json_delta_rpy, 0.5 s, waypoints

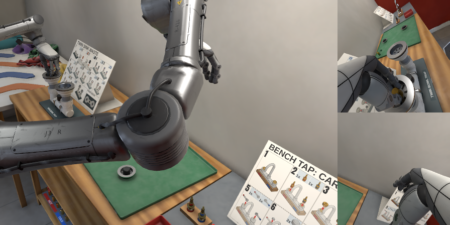R 668 -140 489, 0 0 -100, 100 0 0, 104, tips 9 -10 133, 25 112 135, 7 113 135, -11 113 131. L 403 747 189, 0 0 -100, -55 83 0, 10, tips 16 -37 134, 26 -63 136, 6 -63 135, -11 -46 60. Base. Camera 239 -785 843, 42 75 -51, 88 -46 5

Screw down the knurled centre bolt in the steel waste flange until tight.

{"right": {"position": {"x": 0.1, "y": 0.0, "z": -0.2}, "rotation": {"roll": 0.0, "pitch": 0.1, "yaw": 0.0}}, "left": {"position": {"x": 1.1, "y": 0.3, "z": 0.2}, "rotation": {"roll": -0.3, "pitch": 0.3, "yaw": -13.6}, "grip": 0.00, "thumb": {"thumb_x": 0.9, "thumb_y": -13.5, "thumb_z": -4.2}, "index": {"index_x": -3.0, "index_y": 10.0, "index_z": -3.0}, "middle": {"middle_x": 0.8, "middle_y": 6.9, "middle_z": -2.8}, "ring": {"ring_x": 0.0, "ring_y": 0.7, "ring_z": 0.1}}, "base": {"forward": 0.0, "left": 0.1, "turn_left": 0.0}}
